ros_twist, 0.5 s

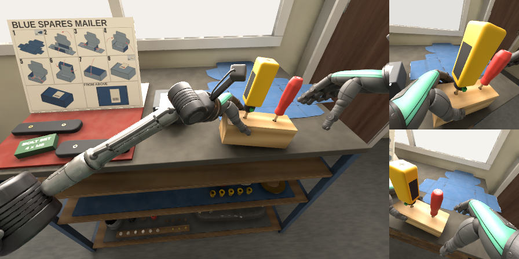R 588 -290 888, -3 44 -90, 100 3 -2, 96, tips 15 -10 124, 21 102 125, 4 104 125, -13 104 122, -28 102 103. L 606 -129 837, 0 -70 -71, -100 2 -2, 64, tips 15 -6 125, 21 -85 125, 4 -85 125, -13 -84 122, -28 -93 108. Base. Head 1 24. Camera 231 1 1144, 74 1 -67, 1 -100 0

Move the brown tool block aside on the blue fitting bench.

right_twist: {linear: {x: 0.030, y: 0.059, z: -0.061}, angular: {x: 0.09, y: 0.00, z: 0.01}}
right_gripper: {position: 0.096}
right_thumb: {thumb_x: 0.000, thumb_y: 0.000, thumb_z: 0.000}
right_index: {index_x: 0.000, index_y: 0.000, index_z: 0.000}
right_middle: {middle_x: 0.000, middle_y: 0.000, middle_z: 0.000}
right_ring: {ring_x: 0.000, ring_y: 0.000, ring_z: 0.000}
right_little: {little_x: 0.000, little_y: 0.000, little_z: 0.000}
left_twist: {linear: {x: -0.001, y: 0.001, z: 0.000}, angular: {x: 0.00, y: 0.00, z: 0.00}}
left_gripper: {position: 0.049}
left_thumb: {thumb_x: 0.000, thumb_y: 0.000, thumb_z: 0.000}
left_index: {index_x: 0.000, index_y: 0.000, index_z: 0.000}
left_middle: {middle_x: 0.000, middle_y: 0.000, middle_z: 0.000}
left_ring: {ring_x: 0.001, ring_y: 0.002, ring_z: -0.002}
left_little: {little_x: -0.003, little_y: -0.002, little_z: 0.000}
cmd_vel: {linear: {x: 0.000, y: 0.000}, angular: {z: 0.000}}
head: {pan: 0.00, tilt: 0.00}
